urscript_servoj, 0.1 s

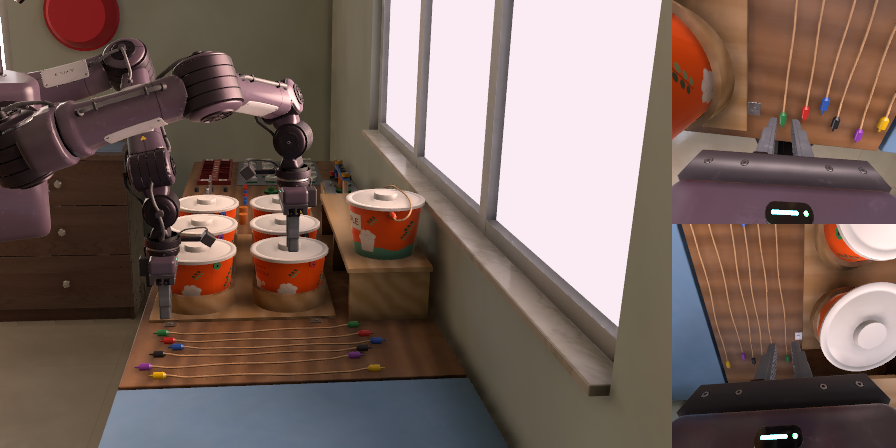R joints 112 27 -118 79 -76 23 162, 568 -176 187, 0 0 -100, 37 93 0, 20. L joints 110 -12 -123 102 -50 12 0, 335 -83 56, 0 0 -100, -37 -93 0, 20. Torso joints 703. Base. Camera -90 -1449 644, 49 83 -28, 86 -51 2
servoj([1.9607, 0.4646, -2.0537, 1.3815, -1.3351, 0.3946, 2.8279]) # right
rq_move(208) # right
servoj([1.9206, -0.2009, -2.1412, 1.7870, -0.8803, 0.2071, 0.0072]) # left
rq_move(209) # left
set_torso([0.703])
set_base([0.000, 0.000, 0.0000])

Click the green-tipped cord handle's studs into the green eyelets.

servoj([1.9626, 0.4632, -2.0527, 1.3806, -1.3374, 0.3965, 2.8276]) # right
servoj([1.8888, -0.2015, -2.1452, 1.7771, -0.8893, 0.1798, -0.0028]) # left
